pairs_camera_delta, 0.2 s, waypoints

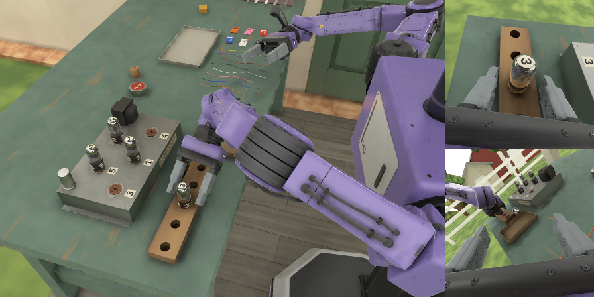R 103 -264 1050, -71 56 -44, -62 -20 76, 94. L -81 100 807, -37 92 -10, -89 -32 32, 62. Camera 697, 0 -69 -72

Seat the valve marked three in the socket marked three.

R: position x=+0 y=+0 z=+0 | L: position x=-1 y=-1 z=-2 rotation rx=+0.0 ry=+1.4 rz=+1.4
